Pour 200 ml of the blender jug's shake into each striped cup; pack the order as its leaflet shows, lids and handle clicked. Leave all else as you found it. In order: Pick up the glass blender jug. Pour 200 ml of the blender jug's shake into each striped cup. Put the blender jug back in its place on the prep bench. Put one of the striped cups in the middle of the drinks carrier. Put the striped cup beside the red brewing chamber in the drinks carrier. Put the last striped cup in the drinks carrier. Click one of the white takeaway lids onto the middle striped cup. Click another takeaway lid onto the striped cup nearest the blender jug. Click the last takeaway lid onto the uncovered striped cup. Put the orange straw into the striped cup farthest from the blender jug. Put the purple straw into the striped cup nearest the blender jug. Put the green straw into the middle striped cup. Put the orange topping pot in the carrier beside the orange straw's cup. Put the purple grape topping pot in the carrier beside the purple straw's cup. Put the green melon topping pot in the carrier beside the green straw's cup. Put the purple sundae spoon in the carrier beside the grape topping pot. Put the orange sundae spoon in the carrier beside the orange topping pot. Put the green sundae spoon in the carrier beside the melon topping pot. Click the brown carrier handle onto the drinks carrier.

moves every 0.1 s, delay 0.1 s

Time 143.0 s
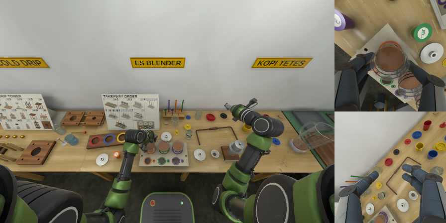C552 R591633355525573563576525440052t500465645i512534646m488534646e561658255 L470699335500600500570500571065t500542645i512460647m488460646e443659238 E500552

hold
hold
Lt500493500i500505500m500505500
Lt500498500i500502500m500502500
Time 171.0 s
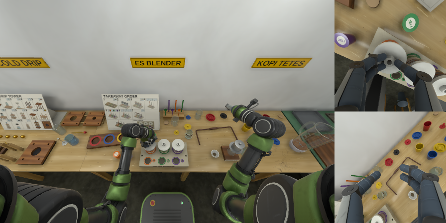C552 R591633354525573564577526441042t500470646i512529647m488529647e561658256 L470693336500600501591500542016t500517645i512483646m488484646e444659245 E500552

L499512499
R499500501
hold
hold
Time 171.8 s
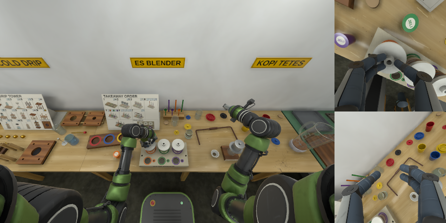C552 R585637358524569568580526446042t500470646i512529647m488529647e557659250 L470692335500600501591500543017t500517645i512483646m488483646e444659244 E500552

R445537537516487490500 L497483500501500500500t500504500i500496500m500496500
R443539537516486490500 L494468501503500501500t500507500i500494500m500493500
R443540538516486490500 L481455504507498502500
R443540538516486490500 L466450508511495503500i500496500
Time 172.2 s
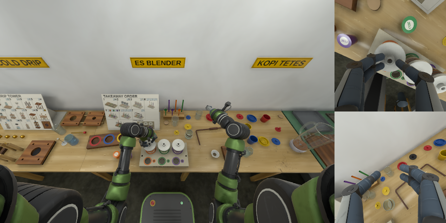C552 R567649371520554582590523463042t500470646i512529647m488529647e555659242 L469686336499600503591499543027t500523645i512478646m488478646e445659246 E500552

R444540539516486490500 L452450511515493503500t500502500
R444539538516486490500 L446452513518492504500
R447538537516487490500 L443454514519492504500
R450536535515488491500 L443454515519492505500
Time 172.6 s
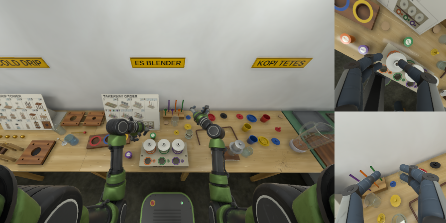C552 R548662385511535593597517482042t500470646i512529647m488529647e555659246 L453669340495598521587494549033t500526645i512475646m488475646e444659245 E500552

R454533533514489492500 L443454515519492505500
R456531532512489492500 L444455515519492505500
R458530530512489492500 L444455514520492505500
R460528529511490492500 L443455514519492505500
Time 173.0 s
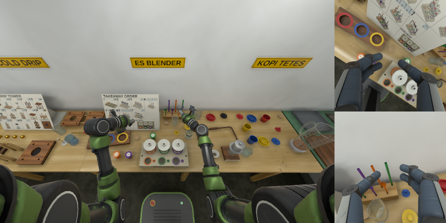C552 R531674397501519598600509497042t500470646i512529647m488529647e554658257 L434653346487590541583486555033t500526645i512475646m488475646e443659248 E500552

R465524524510491494500 L444456514519492505500
R472519520508493495500 L448458514518492505500
R483511512505495497500 L458466511515494504500
L469474507511495503500
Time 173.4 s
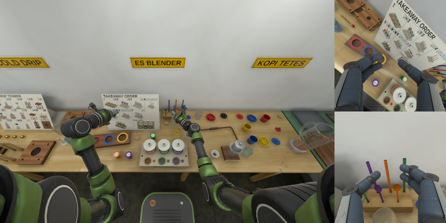C552 R520682405493508599600501507042t500470646i512529647m488529647e552655269 L415638352478578558578478558033t500526645i512475646m488475646e439658253 E500552

R498500500 L482485503507497502500
hold
hold
L501499500
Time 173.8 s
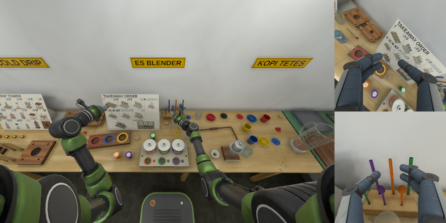C552 R518683406491507599600500509042t500470646i512529647m488529647e552655270 L408633353475573564577475559033t500526645i512475646m488475646e438658254 E500552

hold
hold
hold
hold
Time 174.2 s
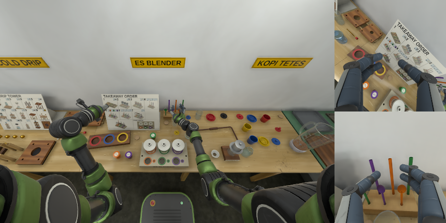C552 R518683406491507599600500509042t500470646i512529647m488529647e552655270 L408633353475573564577475559033t500526645i512475646m488475646e438658254 E500552

hold
hold
R501499499 L502499498
hold
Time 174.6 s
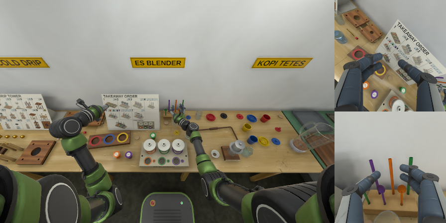C552 R518683406491507599600500509042t500470646i512529647m488529647e552655270 L408633353475573564577475559033t500526645i512475646m488475646e438658254 E500552

hold
R501499498
hold
hold
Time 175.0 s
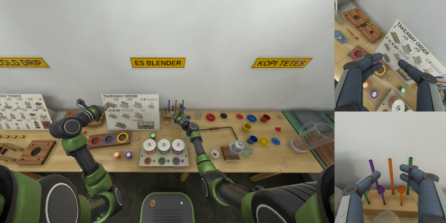C552 R518683406491507599600500509042t500470646i512529647m488529647e552655269 L408633353475573564577475559033t500526645i512475646m488475646e438658254 E500552

R500499506t500505500i500495500m500495500 Lt500505500i500495500m500495500
R499500513t500506500m500494500 Lt500514500i500487500m500486500
R499500520t500506500i500494500m500494500 Lt500519500i500482500m500481500
R499500522t500506500i500494500m500494500 Li500485500
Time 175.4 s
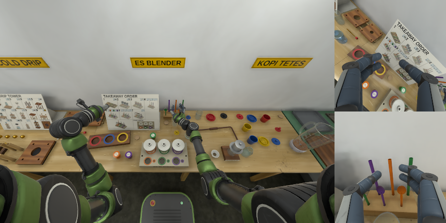C552 R518683409491507599600500509034t500474646i512525647m488525647e551654274 L408633353475573564577475559048t500534645i512468647m488468646e438658254 E500552

R499500520t500506500i500494500m500494500 Lt500508500m500491500
R499500517t500506500i500494500m500494500
R499500512t500506500i500494500m500494500
R499500508t500506500i500494500m500494500
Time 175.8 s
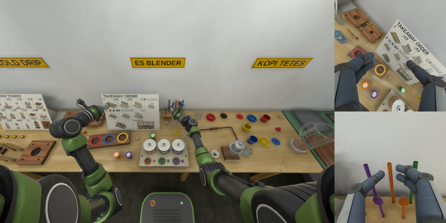C552 R518683416491507599600500509020t500481646i512519647m488518647e550651281 L408633353475573564577475559071t500545645i512456646m488456646e438658254 E500552

Rt500506500i500494500m500494500
R500499501t500506500i500494500m500494500
Rt500506500i500494500m500494500
Rt500504500i500494500m500493500
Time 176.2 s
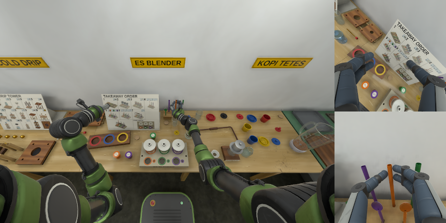C552 R518683417491507599600500509008t500487646i512512647m488512647e550650283 L408633353475573564577475559071t500545645i512456646m488456646e438658254 E500552

Rt500503499i500498499m500497499
Rt500507497i500496498m500495497
Rt500510495i500494497m500493496
Rt500510495i500493497m500492496
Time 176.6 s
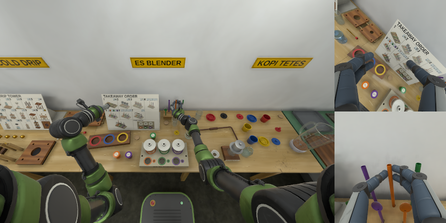C552 R518683417491507599600500509006t500488646i512511647m488511648e550650283 L408633353475573564577475559071t500545645i512456646m488456646e438658254 E500552

hold
R500496499
R501482499t500508497i500493497
R500464499
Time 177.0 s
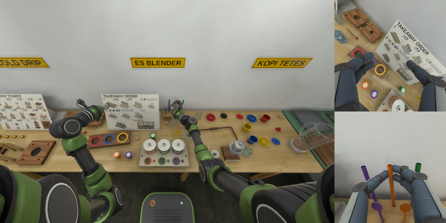C552 R518683417491507599600500509004t500490645i512511647m488511647e550650282 L408633353475573564577475559071t500545645i512456646m488456646e438658254 E500552

R500446499
R500435499501499500500
R500428498
R498427494
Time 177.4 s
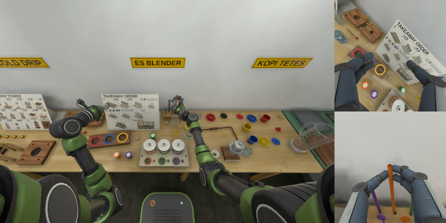C552 R517668417491507599600500509004t500489645i512511647m488511647e551652279 L408633353475573564577475559071t500545645i512456646m488456646e438658254 E500552

R489438477500496500500
R479454459500493500500
R471474443500490500500
R467489435500489500500
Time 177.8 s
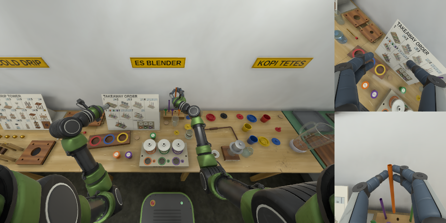C552 R513645409485507599599500515004t500489645i512511647m488511647e551655270 L408633353475573564577475559071t500545645i512456646m488456646e438658254 E500552

R466500432500488500500
R465505432501488500500
R465507432501488500500
R465507433501488500500
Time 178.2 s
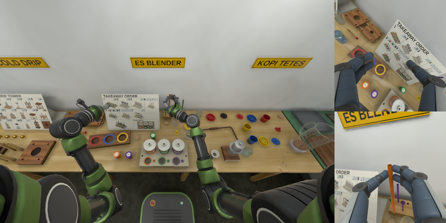C552 R501645386472507596596500528004t500489645i512511647m488511647e553658253 L408633353475573564577475559071t500545645i512456646m488456646e438658254 E500552

R465506433500487500500
R465506433500487501500
R465506432500487501500
R465507433500488500500
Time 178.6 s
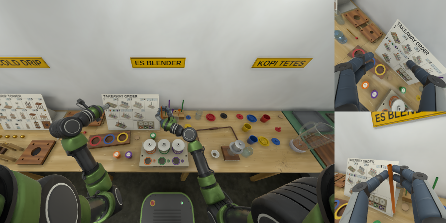C552 R488647363459507591591500541004t500489645i512511647m488511647e557659238 L408633353475573564577475559071t500545645i512456646m488456646e438658254 E500552

R466506435500488500500
R467506438500488500500
R473505449501490500500
R480504461501492500500
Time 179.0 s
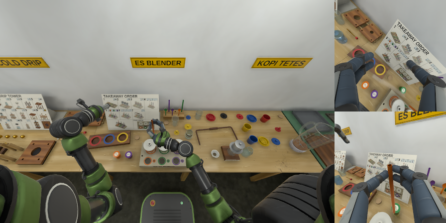C552 R476650341447508584585500553004t500489645i512511647m488511647e564657229 L408633354475573564577475559071t500545645i512456646m488456646e438658255 E500552

R489502478
R495500489
hold
hold
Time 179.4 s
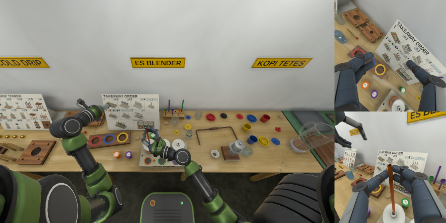C552 R472650334443507582582499558004t500489645i512511647m488511647e566657227 L408633354475573564577475559071t500545645i512456646m488456646e438658255 E500552

hold
hold
hold
R500502500
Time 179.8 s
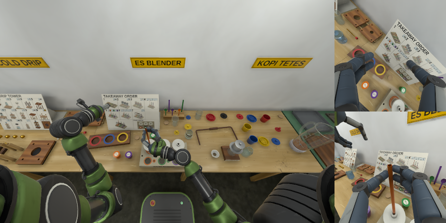C552 R471650334442507581582499558004t500489645i512511647m488511647e566657227 L408633354475573564577475559071t500545645i512456646m488456646e438658255 E500552

R499505501
R498506502
R498507501
R499506500
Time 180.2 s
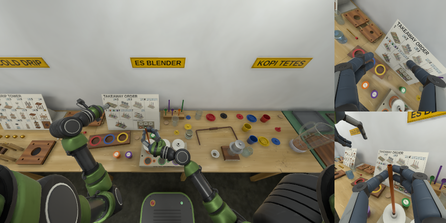C552 R471652334442507581582499558004t500489645i512511647m488511647e566657228 L408633354475573564577475559071t500545645i512456646m488456646e438658255 E500552

R500506499
R501506499
R501507499
R501505499
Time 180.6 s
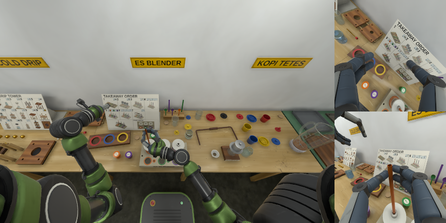C552 R471654334442507581582499558004t500489645i512511647m488511647e566657228 L408633354475573564577475559071t500545645i512456646m488456646e438658255 E500552

hold
Rt500507497i500492496
hold
hold
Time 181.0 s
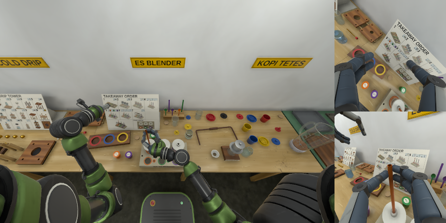C552 R471656334442507581582499558004t500489645i512511647m488511647e566657228 L408633354475573564577475559071t500545645i512456646m488456646e438658255 E500552

R501508498
R501518498501500501500
R501530497
R501537498
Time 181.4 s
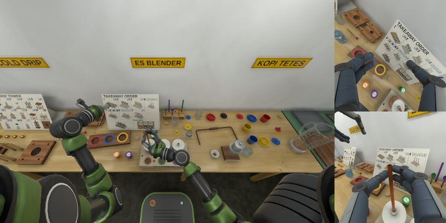C552 R471659334442506581582499558005t500489645i512511646m488511647e566657227 L408633354475573564577475559071t500545645i512456646m488456646e438658255 E500552

R501542498
R501544499
R501540499
R500533499
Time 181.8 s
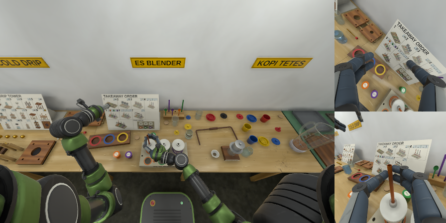C552 R471673334442506582582500558004t500489645i512510646m488511647e565657228 L408633354475573564577475559071t500545645i512456646m488456646e438658255 E500552

R500522499
R500515499
hold
R501503499
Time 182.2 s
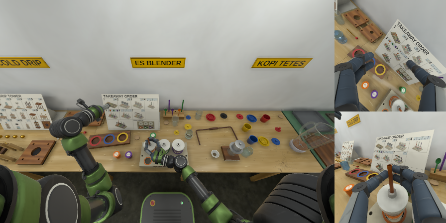C552 R471681334442506582582500558004t500489645i512510646m488511647e565657229 L408633354475573564577475559071t500545645i512456646m488456646e438658255 E500552

hold
hold
hold
Rt500506498i500495498m500494498
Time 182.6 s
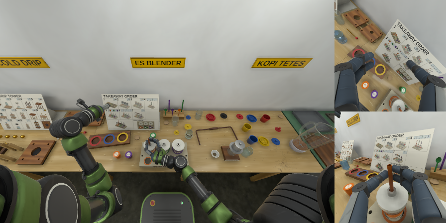C552 R471682334442506582582500558005t500489645i512510646m488511647e565657229 L408633354475573564577475559071t500545645i512456646m488456646e438658255 E500552

R501499498t500502499i500498499m500498499
Rt500499500i500501500m500501500
R502497496t500498500i500502500m500502500
R508486490t500497500i500503500m500503500
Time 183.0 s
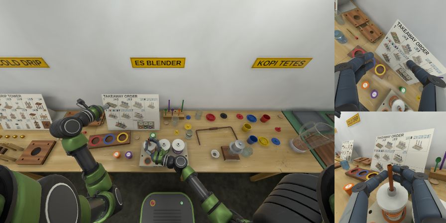C552 R471682334442506582582500558007t500488645i512512647m488512647e565657229 L408633354475573564577475559071t500545645i512456646m488456646e438658255 E500552

R516473486t500496500i500504500m500504500
R524464503500503500500t500488500i500512500m500512500
R529462528500506500500t500485500i500515500m500515500
R530466554500508500500t500487500
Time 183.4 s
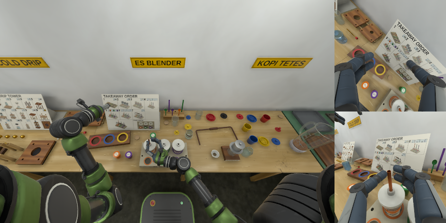C552 R477673332444506582582499557022t500480646i512519647m488519647e566656224 L408633354475573564577475559071t500545645i512456646m488456646e438658255 E500552

R528473568500509500500
R525485575500509500500
R523498576500509500500
R522509576500509500500
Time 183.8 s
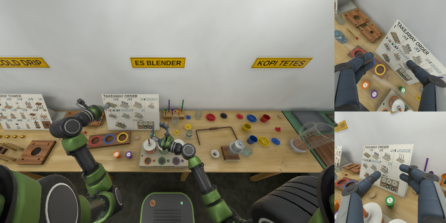C552 R486665355452506587588500548042t500470646i512529647m488529647e558659236 L408633354475573564577475559071t500545645i512456646m488456646e438658255 E500552

R523517574500509500500
R525523572500509500500
R527527570500509500500
R530529567499510500500
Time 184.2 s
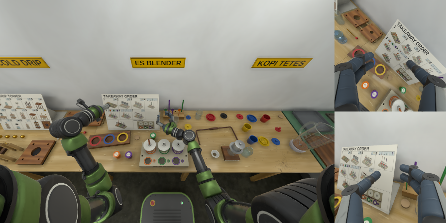C552 R493670378460506591592500540042t500470646i512529647m488529647e553659251 L408633353475573564577475559071t500545645i512456646m488456646e438658254 E500552

R531528563499510500500
R528524551499509500500
R523518537499507500500
R515511519
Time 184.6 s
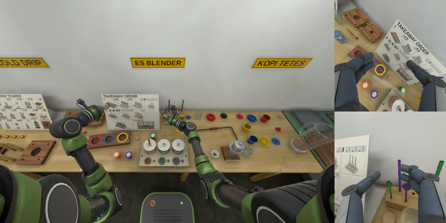C552 R504681402471506595596500529042t500470646i512529647m488529647e551654273 L408633353475573564577475559071t500545645i512456646m488456646e438658254 E500552

R507504507
hold
hold
hold
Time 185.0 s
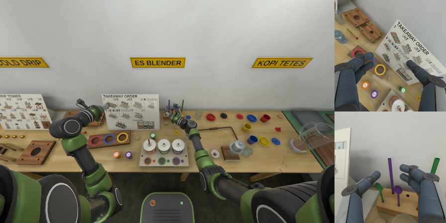C552 R507683406473507596596500527042t500470646i512529647m488529647e551653275 L408633353475573564577475559071t500545645i512456646m488456646e438658254 E500552

hold
hold
R498500506500500499500t500505500i500495500m500494500
R496500513
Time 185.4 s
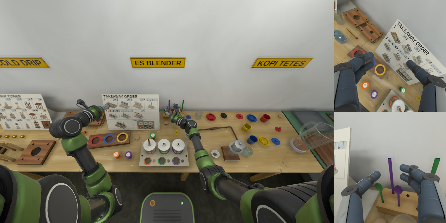C552 R507683406473507596596500527042t500470646i512529647m488529647e550653275 L408633353475573564577475559071t500545645i512456646m488456646e438658254 E500552

R494500520t500505500i500495500m500494500
R494500522t500505500i500495500m500494499
R494500521t500505500i500495500m500494500
R495500517t500505500i500495500m500494500
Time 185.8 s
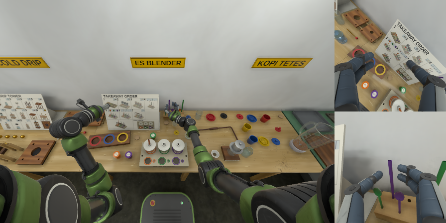C552 R505683413473507596596499527029t500476646i512523646m488521647e549649284 L408633353475573564577475559071t500545645i512456646m488456646e438658254 E500552

R497500512t500505500i500495500m500495500
R498500507t500505500i500495500m500494500
R499499504t500505500i500495500m500494500
Rt500505500i500495500m500494500
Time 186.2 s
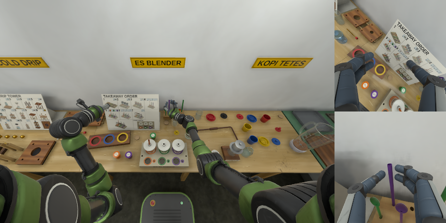C552 R504684417473507596596499527017t500482646i512517647m488515647e548646289 L408633353475573564577475559071t500545645i512456646m488456646e438658254 E500552

Rt500505500i500495500m500494500
Rt500505500i500495500m500494500
Rt500501500i500495500m500499500
Ri500495500m500499499
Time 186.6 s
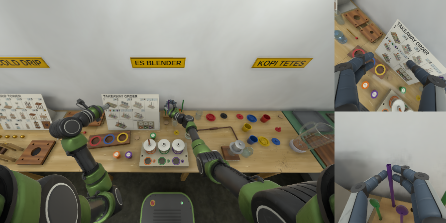C552 R504684418473507596596499527007t500487646i512511647m488511648e548646290 L408633353475573564577475559071t500545645i512456646m488456646e438658254 E500552

Rt500502499i500499500m500497499
Rt500506498i500498499m500494498
Rt500510496i500497498m500492497
R501496499t500511496i500494497m500491497
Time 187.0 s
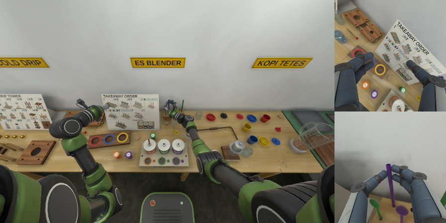C552 R504684418473507596596499527006t500487646i512510647m488510647e548646290 L408633353475573564577475559071t500545645i512456646m488456646e438658254 E500552

R501481499
R501463499m500491496
R500445499m500490496
R500434498
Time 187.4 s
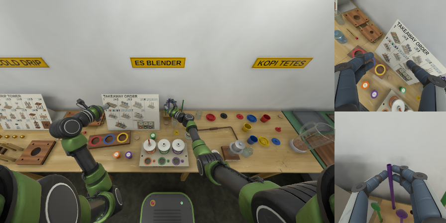C552 R504676418473508596596499527005t500488645i512510647m488510647e548648286 L408633353475573564577475559071t500545645i512456646m488456646e438658254 E500552

R500426496
R502426491501501500500
R505440471501502500500
R509458450500503500500
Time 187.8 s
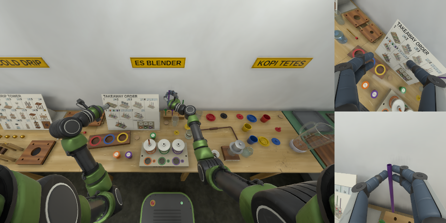C552 R504655417474507596596499527005t500488645i512510647m488510647e549650282 L408633353475573564577475559071t500545645i512456646m488456646e438658254 E500552

R512478431500504501500
R514490424501505501500
R514500422501505501500
R514505422501505500500
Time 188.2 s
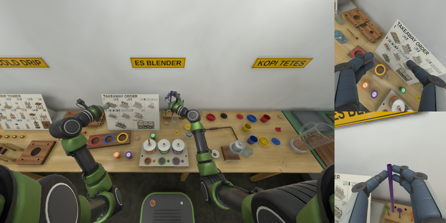C552 R508645394479508597598500521005t500488645i512510647m488510647e553658257 L408633353475573564577475559071t500545645i512456646m488456646e438658254 E500552

R513507422501504500500
R513508422501504500500
R513508422501504500500
R513508423500505500500
